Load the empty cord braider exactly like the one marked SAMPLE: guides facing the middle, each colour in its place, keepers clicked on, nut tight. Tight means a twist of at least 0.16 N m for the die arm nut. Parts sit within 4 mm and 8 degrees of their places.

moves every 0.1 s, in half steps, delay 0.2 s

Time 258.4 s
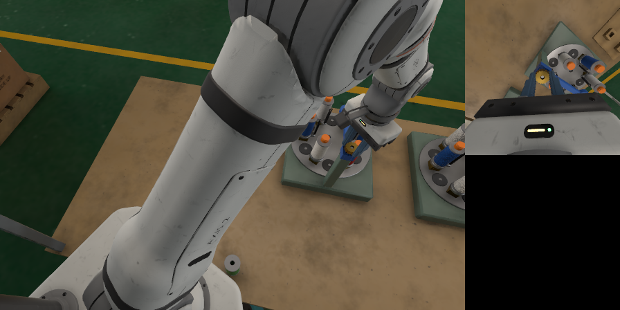C559 R568641343499600500453500588027e513524297

R499500501500614500500
R499500501500614500500
R499500501500614500500
R499500501500614500500
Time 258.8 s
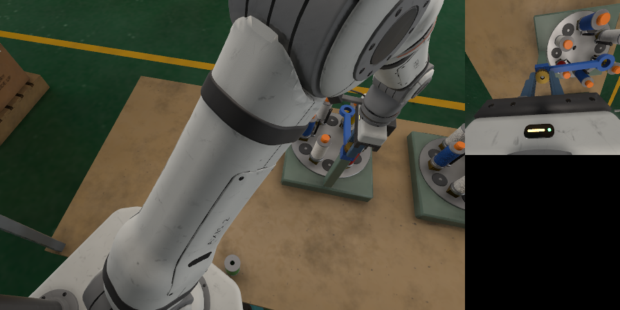C559 R568642343499600500535500594027e513524297

R500500503500614500500
R500500503500614500500
R500500503500614500500
R500500503500614500500
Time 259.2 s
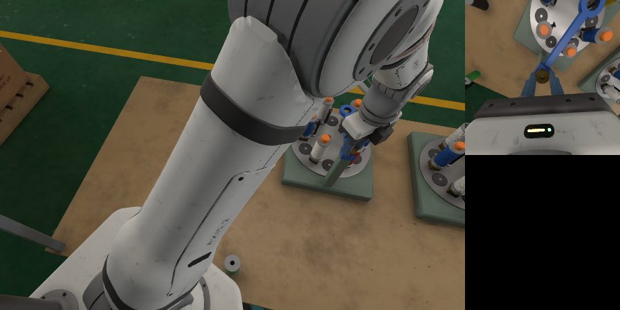C559 R568642343500600500593500536027e513524297

R500500503500614500500
R501500501500614500500
R501500501500612500500
R501500501500612500500
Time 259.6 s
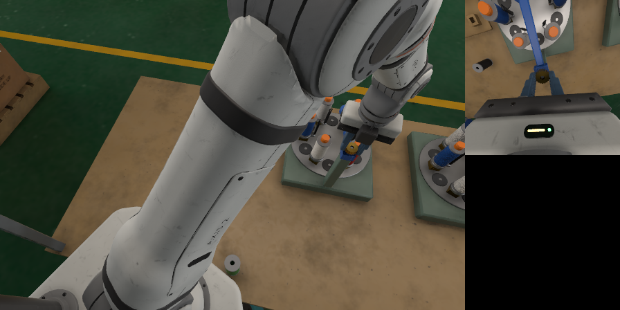C559 R568642343500600500589500454027e513524297

R501500501500614500500
R501500501500614500500
R501500501500614500500
R503500500500614500500
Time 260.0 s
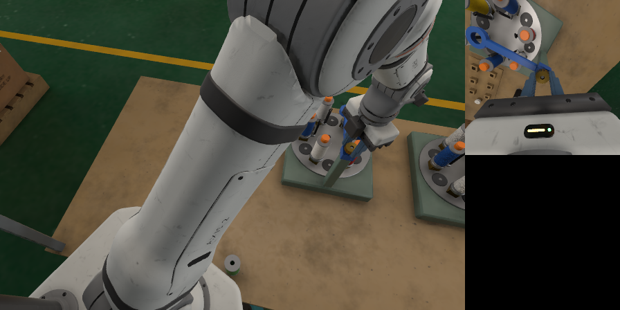C559 R568642343499600500524500403027e513524297

R503500500500614500500
R503500500500614500500
R503500500499614499500
R503500500499614499500
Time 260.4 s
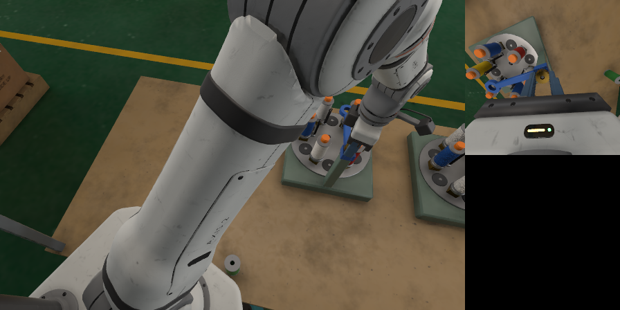C559 R568642343499600500443500418027e513524297

R501500499500614500500
R501500499500614500500
R501500499500614500500
R501500499500614500500
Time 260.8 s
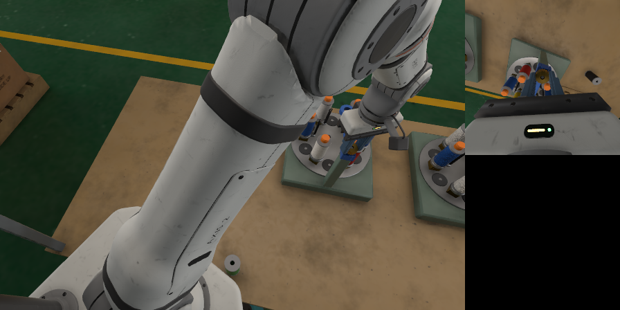C559 R568642344499600500401499488027e513524297

R500500500500588500500
R500500500500542500500
R500500500500512500500
hold
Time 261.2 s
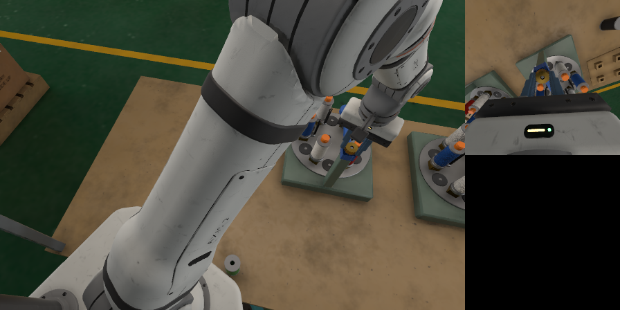C559 R568642344499600500421500561027e513524297

hold
R500500500500498500517
hold
R500500500500500500500
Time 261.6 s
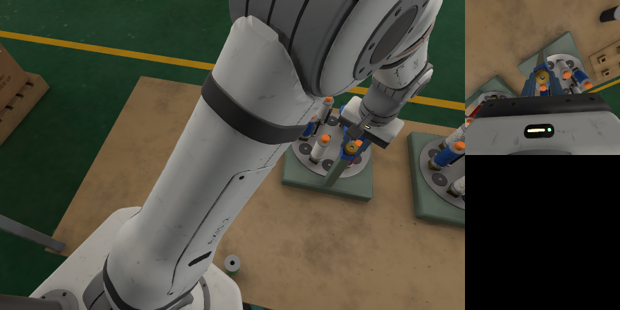C559 R568642344499600500424500565027e513524297

hold
hold
hold
R500500500500474500500
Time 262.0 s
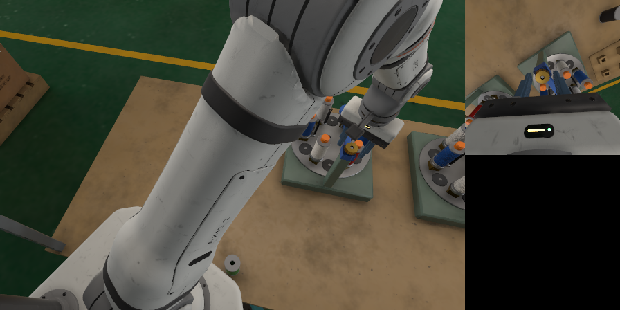C559 R568642344499600500424500565044e513524297

R500500500500430500500
R500500500500398500500
R499498499500388500500
R499498499500386500500
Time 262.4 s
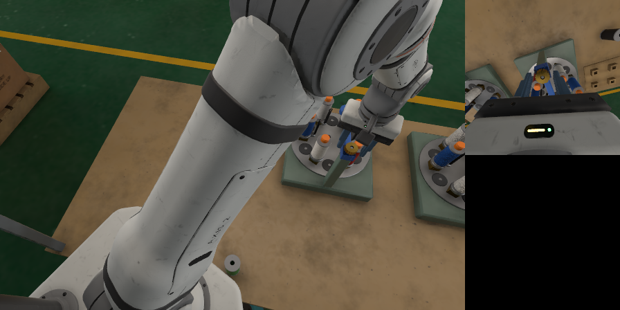C559 R568642344500600500407500536044e513524298

R500500500500386500500
R500500500500386500500
R500500500500386500500
R500498500500386500500
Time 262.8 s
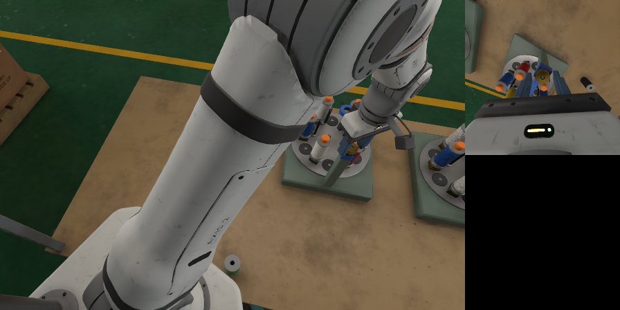C559 R568642344500600500411500454044e513524297

R500498500500386500500
R500500500500388500500
R499500499499388501500
R499500499499386501500
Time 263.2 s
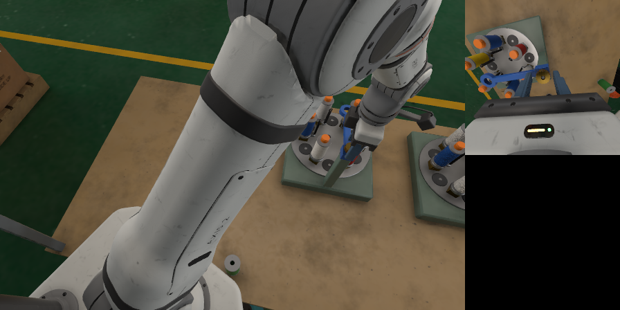C559 R568642344500600500476500403044e513524297

R500500500500386500500
R500500500500386500500
R500498500500386500500
R500498500500386500500
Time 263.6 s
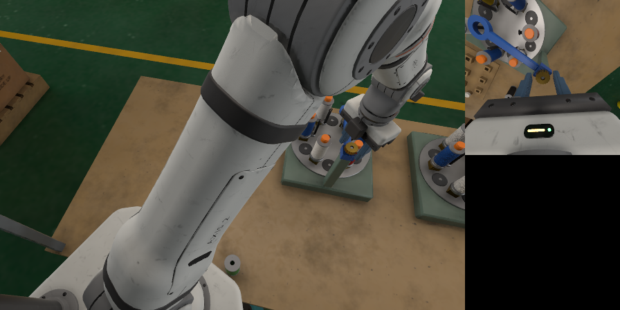C559 R568642344500600500557500418044e513524297

R500500500500386500500
R500500500500386500500
R500500500500386500500
R500498500500388500500
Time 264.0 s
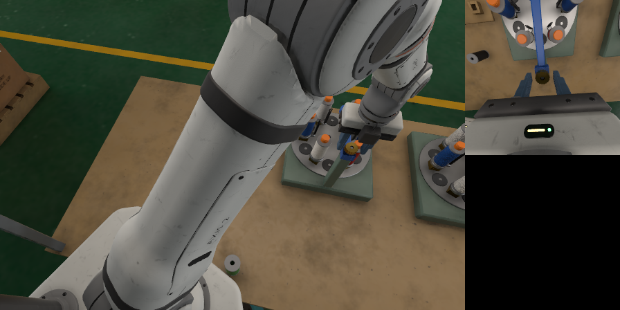C559 R568642344500600500598500478044e513524297

R501498499500388500500
R501500499500386500500
R499500499500386500500
R497500500500386500500
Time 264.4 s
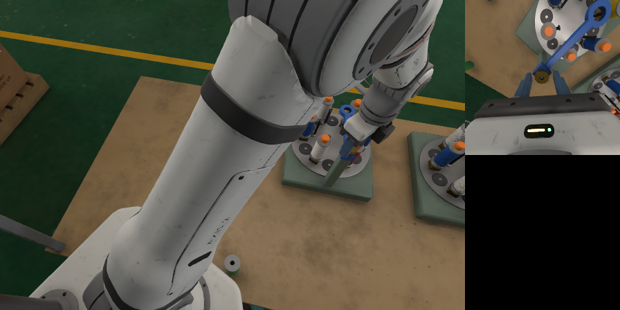C559 R568642344500600500575500566044e513524297

R500498500500386500500
R500498500500386500500
R500500500500386500500
R500500500500412500500
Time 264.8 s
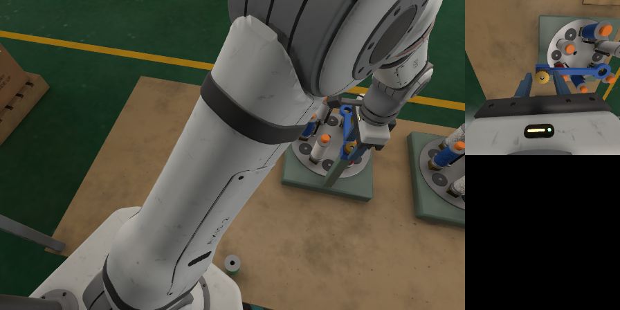C559 R568642343499600500510500599044e513524297

R500500500500456500500
hold
hold
R500498500500502500460
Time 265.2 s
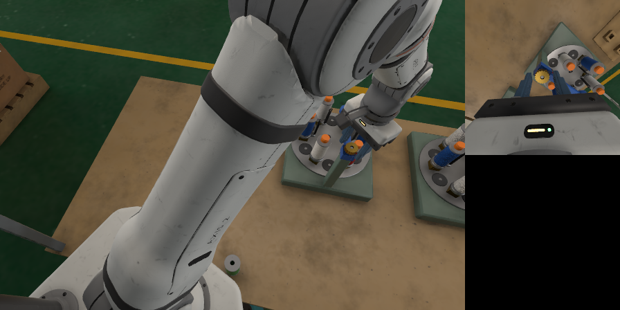C559 R568642344500600500450500587044e513524297

R500498500500502500460
R500500500500500500460
R500500500500500500467
hold
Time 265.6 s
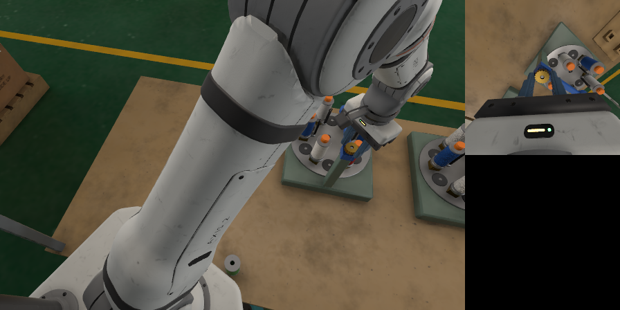C559 R568641344500600500451500587033e513524297

hold
R500500500500508500500
R500500500500546500500
R500500500501590499500
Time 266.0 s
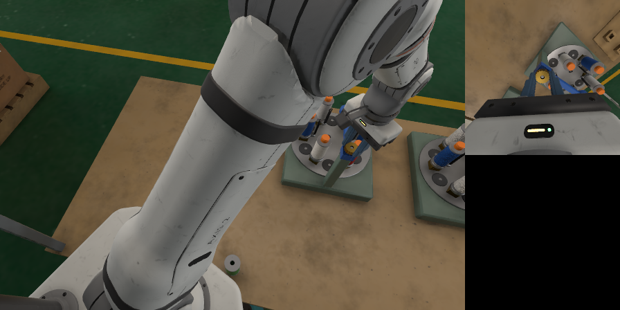C559 R568641343500600500451500587027e513524297

R500500500501610499500
R499500501500614500500
R499500501500614500500
R499500501500614500500
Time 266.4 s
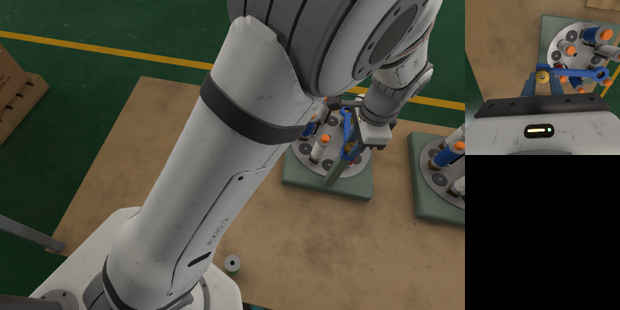C559 R568641343500600500514500599027e513524297

R499500501500614500500
R500500503500614500500
R500500503500614500500
R500500503501614499500
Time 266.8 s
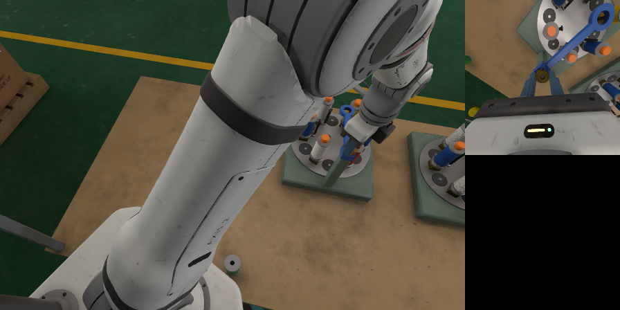C559 R568642343500600500584500555027e513524297

R500500503501614499500
R500500503500614500500
R501500501500612500500
R501500501501612499500
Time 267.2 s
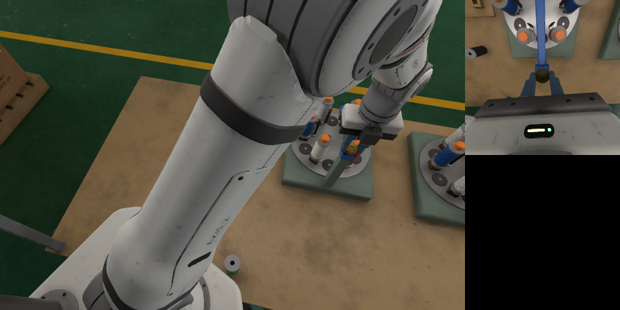C559 R568642343500600500596500473027e513524297

R501500501501614499500
R501500501501614499500
R501500501500614500500
R501500501500614500500
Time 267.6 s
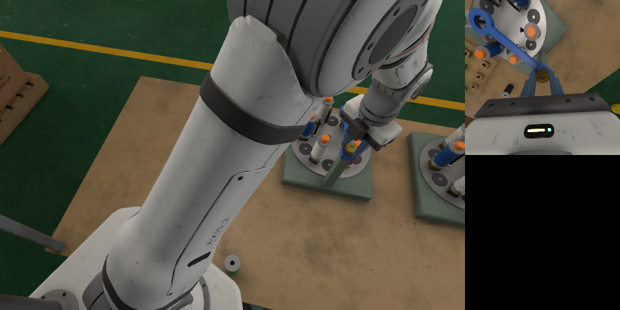C559 R568642343499600500554500416027e513524297

R503500500500614500500
R503500500499614499500
R503500500499614499500
R503500500500614500500
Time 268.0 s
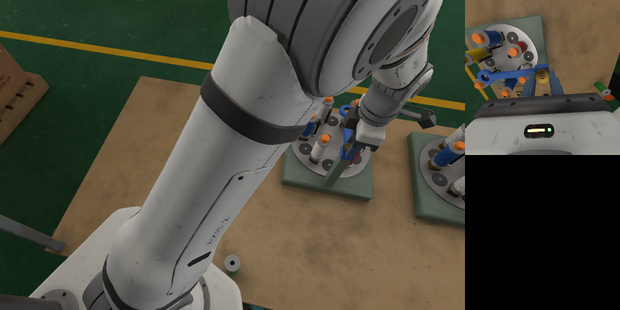C559 R568642343499600500472500404027e513524297

R503500500500614500500
R501500499499614499500
R501500499499614499500
R501500499500614500500
